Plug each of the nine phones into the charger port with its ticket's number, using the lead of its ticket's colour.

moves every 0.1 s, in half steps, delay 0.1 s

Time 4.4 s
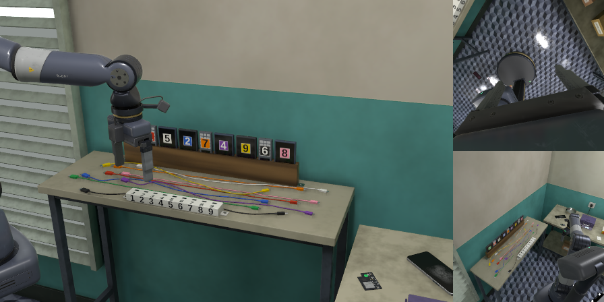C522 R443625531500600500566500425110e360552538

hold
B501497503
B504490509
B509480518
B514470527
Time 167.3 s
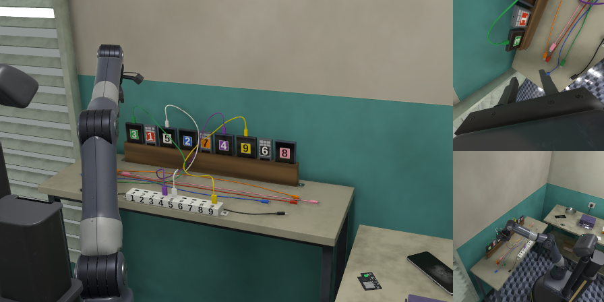C522 R403636675484589542528545415046e416612571

R491540470478514525500
R492542472478512525500
R492546472479510527500
R495550473479510527500
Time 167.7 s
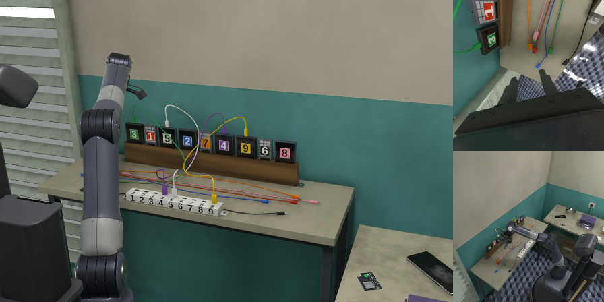C522 R401646669470591529511534407046e418611570

R494554475479510527500
R495558480477510528500
R496562482477510528500
R497566483480508529500
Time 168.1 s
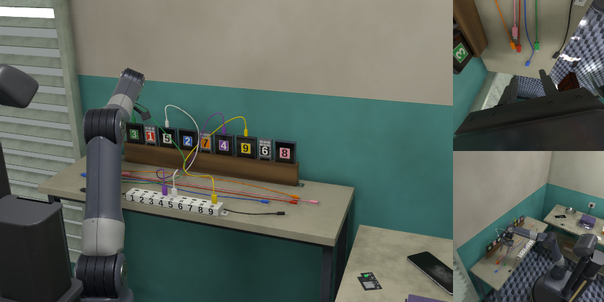C522 R399656665455587519500521402046e420612570

R496572486481508530500
R498574492483506529500
R498568497486506527500
R497550499491506520500
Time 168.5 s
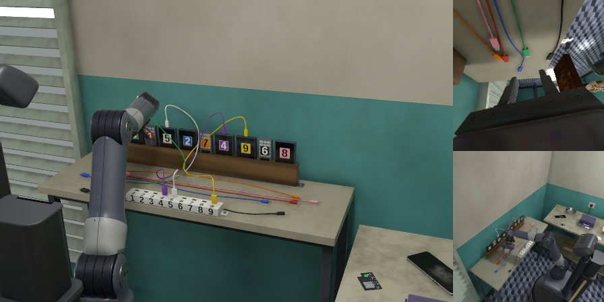C522 R398672663437577510491505401046e423614574

R497530499497504511500
R499512498500502504500
hold
hold
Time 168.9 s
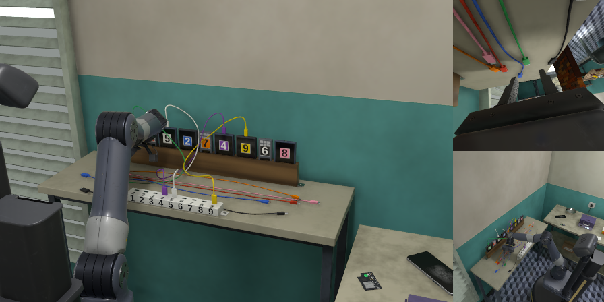C522 R398680663430571509488500401046e425616577

hold
hold
R499498498
hold
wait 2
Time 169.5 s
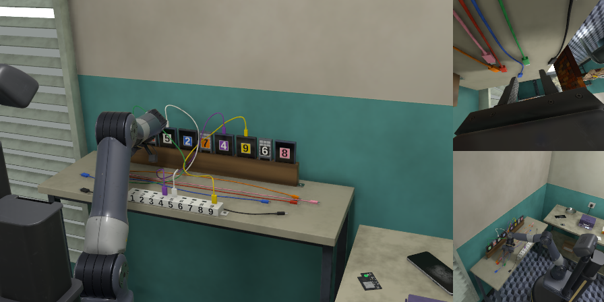C522 R397680663430571509488500401046e425616577

R493508500500500500475
R487520501500502500500
R478532502
R471540502
R478536502
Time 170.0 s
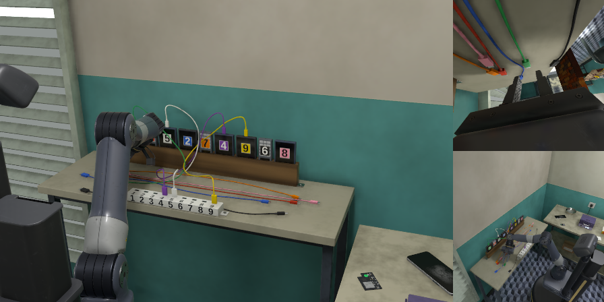C522 R394684664430571509487500401028e424617578

R490526499500502500500
R498518497
R499514498
hold
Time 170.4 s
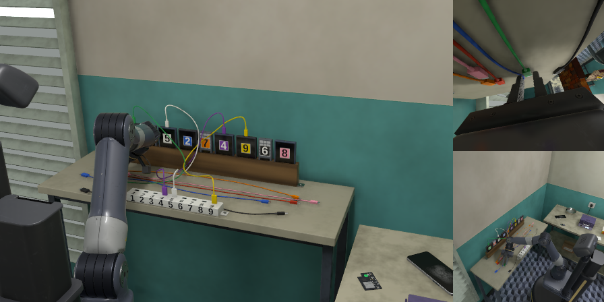C522 R391691664430571510486500401021e423618581

hold
R502502499500500500479
hold
hold
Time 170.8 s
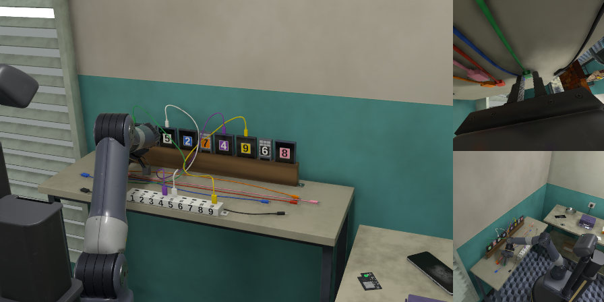C522 R391692664430571510486501401015e423618581

hold
R500502496
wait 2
R500490496
R501474495499498498500
R506450491500492493500
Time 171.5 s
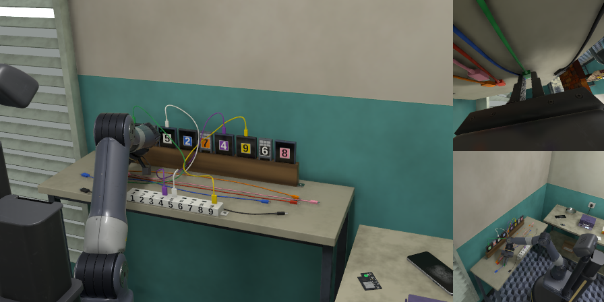C522 R391691664430571510486500401015e423618580

R513436483503486486500
R519438474508482479500
R528454469510482475500
R533466466512482474500
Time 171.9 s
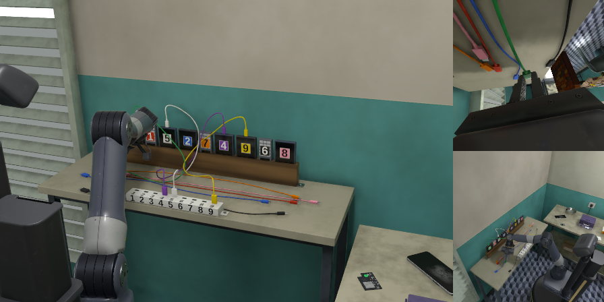C522 R394680661437577506495504400015e422615576

R533474466512480474500
R533476466514480473500
R536476466517482473500
R537478465518484475500
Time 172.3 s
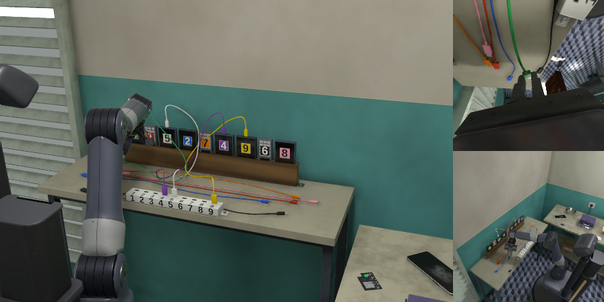C522 R402673653455589507513515402015e420609564

R538478467518482475500
R540478469518482475500
R538478470519484477500
R540478469520484476500
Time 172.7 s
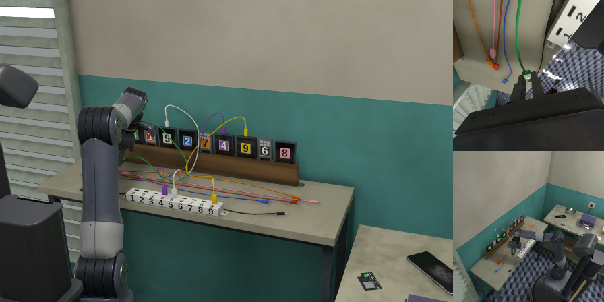C522 R409669647469594514527523407015e420605555

R542476469519484474500
R541476470518484475500
R541478470518482475500
R542478472518482475500
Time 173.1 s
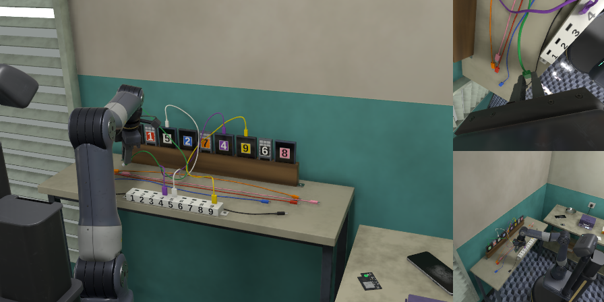C522 R418663640486595526545530416015e418602539

R542480472518484475500
R540482473517484473500
R539486476517484473500
R538492477516484472500
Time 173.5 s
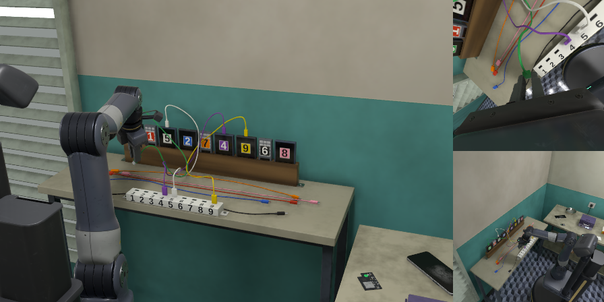C522 R427659634500593538562529427015e417601527

R535496476513484471500
R531504478511486472500
R530516479511484472500
R525530483510484470500
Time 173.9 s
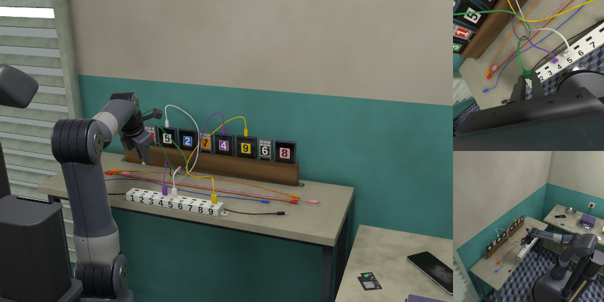C522 R435660629515587548575521438015e416602517

R521542485508484471500
R513554487508482471500
R510562489509480473500
R505562497510480478500
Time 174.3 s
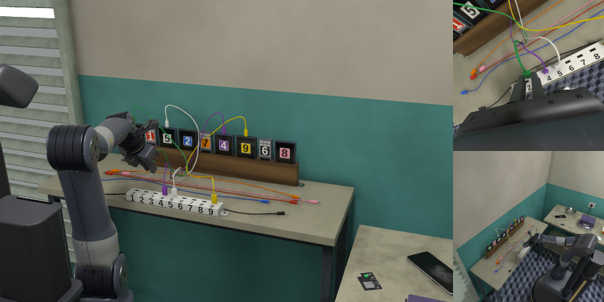C522 R438668626525580555585509448015e416602513

R504554502511480484500
R502536503510486489500
R501518502507492493500
R501506502503496498500
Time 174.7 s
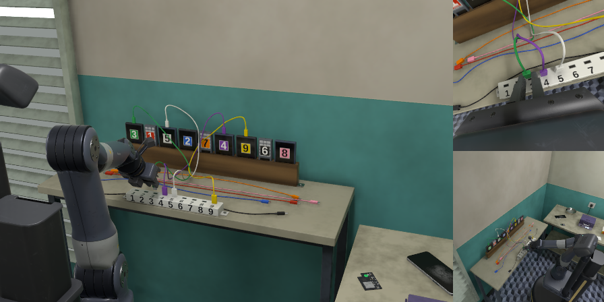C522 R439680627527571565592500461015e416602513

hold
hold
hold
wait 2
R501500502
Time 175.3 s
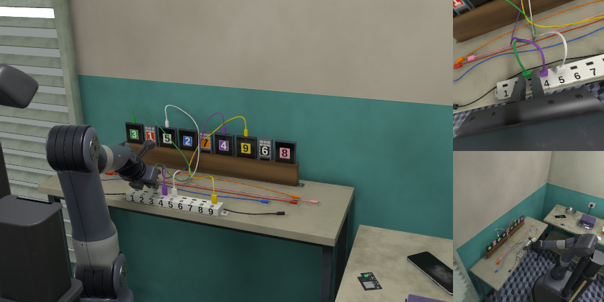C522 R439680627527570566593500462015e415602513

R501502502
hold
R502500499
hold
hold
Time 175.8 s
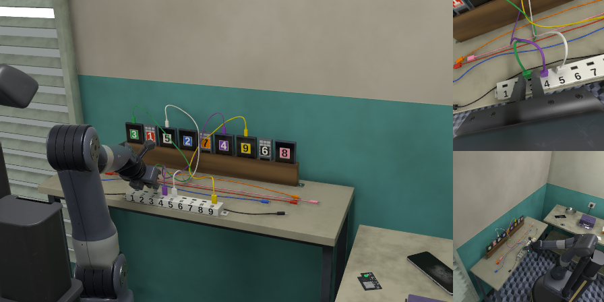C522 R439681627527570566593500462015e415602513

R501506497
R500510496
R501512497
R500510500
R500508500
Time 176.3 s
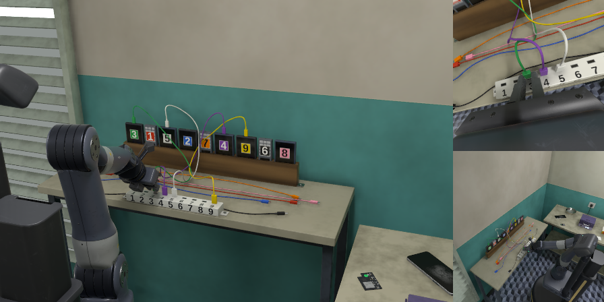C522 R439682626527570566593500462015e416602514

R500510500
hold
hold
R502506499
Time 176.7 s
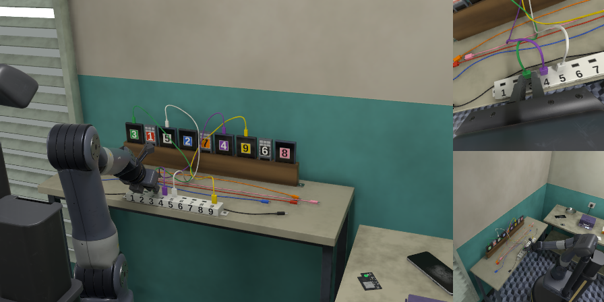C522 R439683626527570566593500462015e416602514

hold
R502508499
R502514499496500500500
R502520499
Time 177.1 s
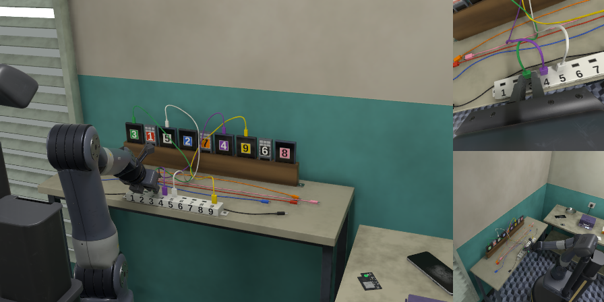C522 R439683626527570567593500462015e416602514

R500528500494500501500
R501532502492500502500
R503532501
R502524499
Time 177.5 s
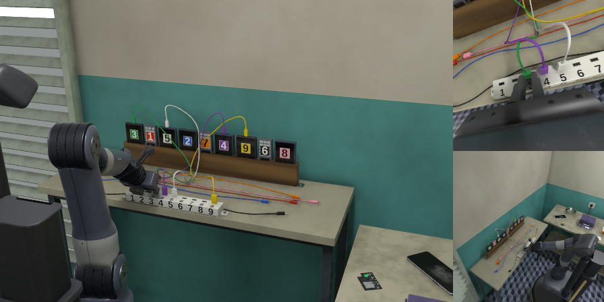C522 R439685627527570566593500463015e416602515

R502514499494500501500
R502506499497502502500
R502500499498502501500
R502498499
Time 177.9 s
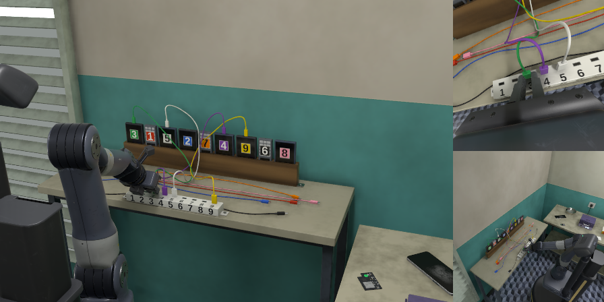C522 R439685627527570566593500462015e416602515

R502496499
R502496499500500500500
hold
hold
R502498499
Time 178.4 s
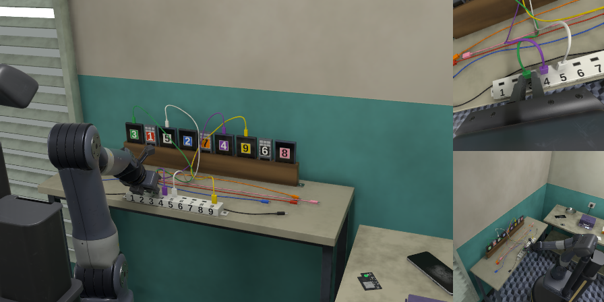C522 R439685627527571566593500462015e416602515

R502498499502500499510
R502498499502500499508
R502500499
hold
R501500497
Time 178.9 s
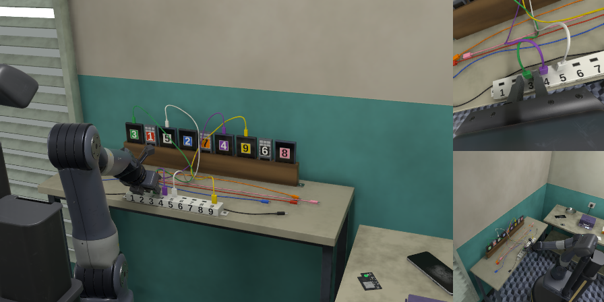C522 R439684627527570566593500462023e416602515

R498488492
R494474487498500501523
R494448487492496498500
R495426489484490493500
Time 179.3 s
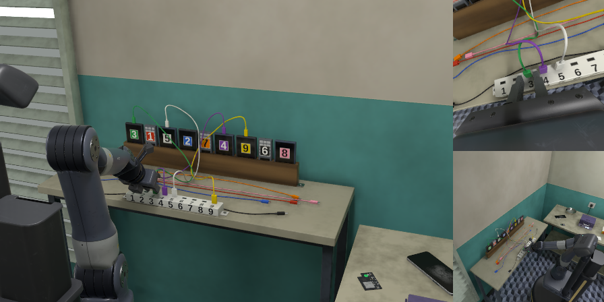C522 R439680625527571565593499463027e415603509

R506414494478486490500
R522412501472484489500
R533422503472484489500
R540430504471484487500
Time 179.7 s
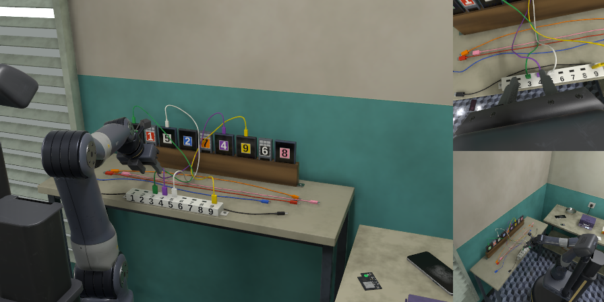C522 R440664623526578557595489472046e415603508

R547438504470482486500
R553444503470482486500
R557452501473484486500
R558458499473484486500
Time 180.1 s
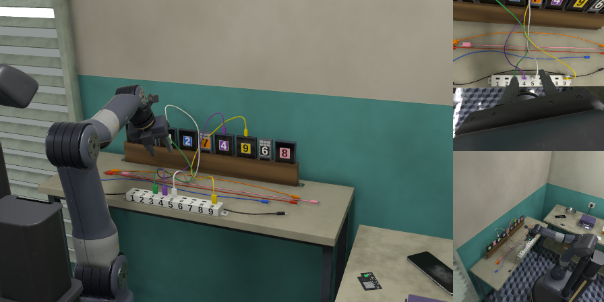C522 R451648624528587540596473491046e415601520

R561464500473482486500
R561468500473480486500
R563474499474480485500
R564478498474482485500
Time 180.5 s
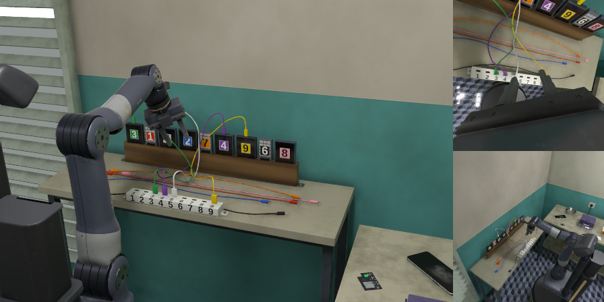C522 R464640624532591525593464512046e419601532

R568484496473480486500
R569488498473480486500
R569492498474480488500
R566498497474480488500
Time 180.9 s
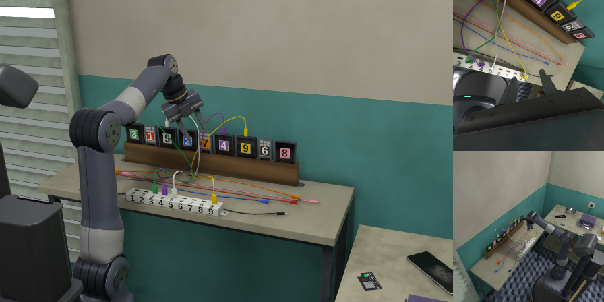C522 R479637624538591512585460533046e424602543

R565504495474480488500
R565508495474478488500
R565512495474478488500
R565518495472480489500
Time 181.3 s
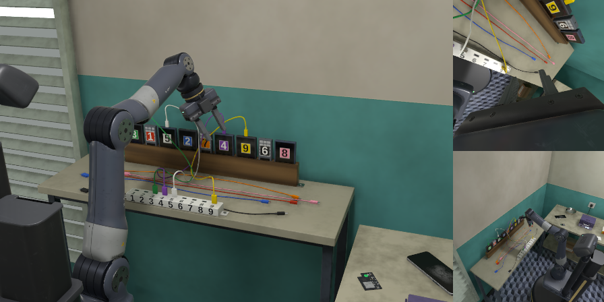C522 R492638623544590502576461552046e428604549

R562526495472480489500
R561532496472480489500
R556538496472480489500
R552546496473480491500
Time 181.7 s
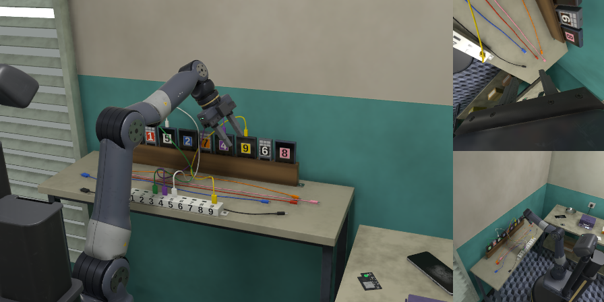C522 R507645622553584489562470572046e434608557

R549556496471480492500
R543564497471480492500
R534578498471482492500
R525590499473482493500
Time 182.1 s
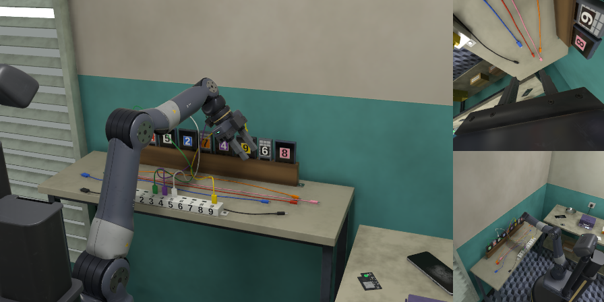C522 R517658622560577480549484586046e438611562

R513590499475484494500
R504584500479488496500
R501564497487492498500
R501536497496496500500
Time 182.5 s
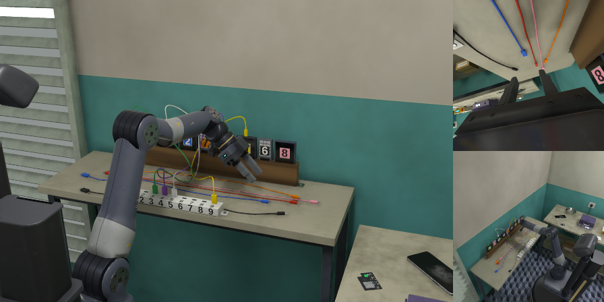C522 R520677622565571473539499592046e441614568

R501514497
hold
R499498498500500500500
hold
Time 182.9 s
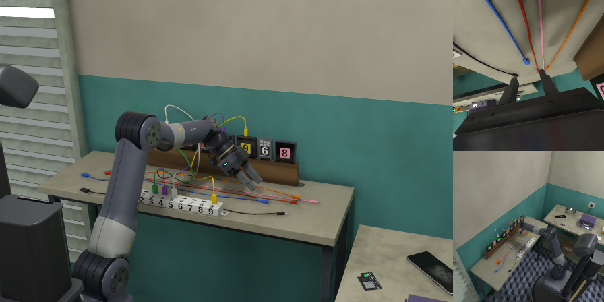C522 R520680622565571473538500592046e441614568

hold
hold
R500498496
hold
hold
R499498498
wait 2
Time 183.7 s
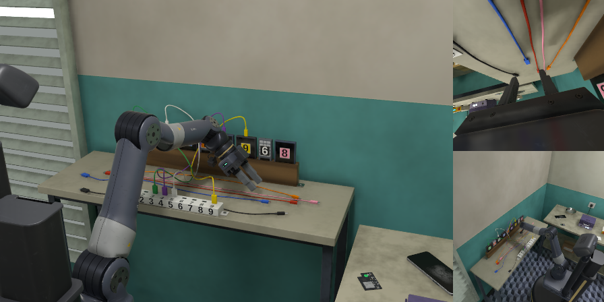C522 R520680622565571473538500592046e441614568

R505508497500498500471
R515520493
R524534490500498500500
R528540488500496500500
R520536490
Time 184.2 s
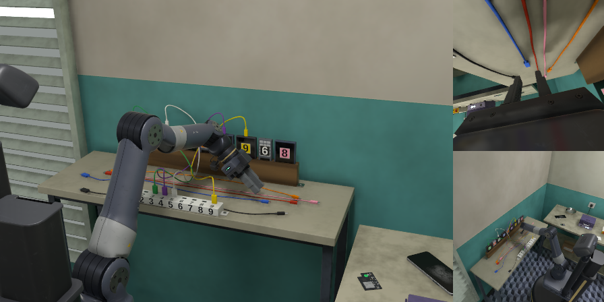C522 R524686620566571474537500593021e443615569

R510526494
R503518498
R500516500
hold
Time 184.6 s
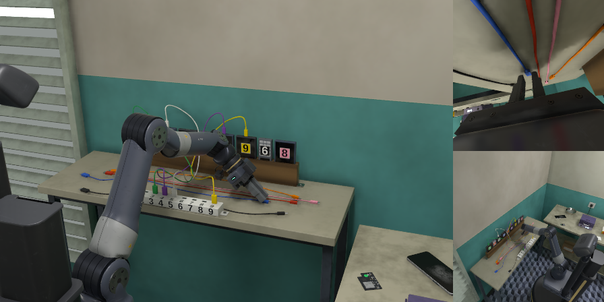C522 R526691619566571475536500593017e445616570

R499502498
R499500498502500499483
hold
hold
